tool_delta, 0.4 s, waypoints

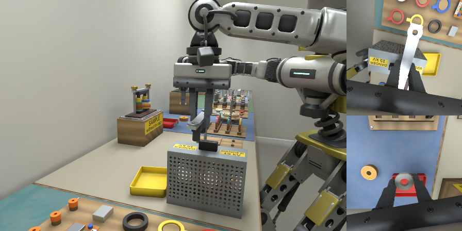R 58 199 1219, 0 100 -1, -8 -1 -100, 37. L 60 119 473, 0 100 0, -95 0 31, 17. Base. Camera 335, 0 22 98, 100 -2 0

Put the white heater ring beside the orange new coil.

R492391508501499532464 L500500499500500500483 B500500500
